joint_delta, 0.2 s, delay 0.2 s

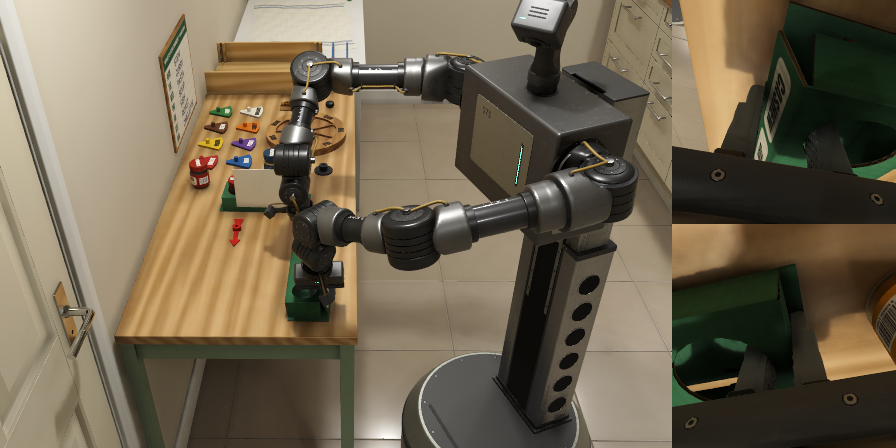R joints 92 30 -123 96 -60 9 -3, 485 -253 16, -16 5 -99, -38 -93 1, 13. L joints 82 -6 -106 61 -62 18 48, 518 -74 27, -19 -28 -94, 92 -39 -7, 31. Torso joints 737. Base. Camera 931 1098 1141, -29 -76 -59, -93 36 -1

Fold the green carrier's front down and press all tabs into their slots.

R493494495488501505489491 L502481490458493529487494
